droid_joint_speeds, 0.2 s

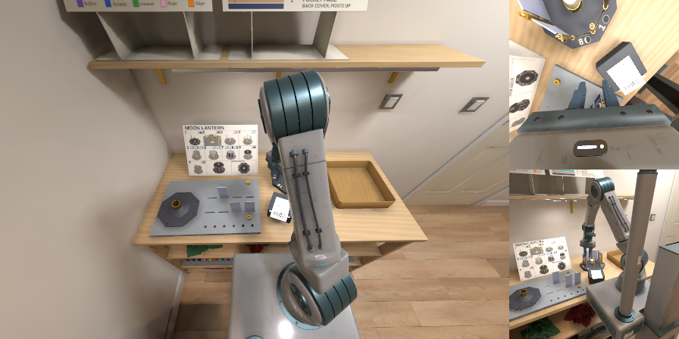R joints -29 29 -28 117 21 39 42, 501 45 197, 1 0 -100, -82 -58 -1, 30. Torso joints 603. Base. Head -1 49. Camera 2 150 812, 66 -1 -75, -1 -100 0

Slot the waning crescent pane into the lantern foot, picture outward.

[-0.92, -0.12, -0.37, 0.34, 0.24, -0.08, 1.33, 0.73, -0.004, 0.000, 0.000, 0.00, 0.00, 0.00]
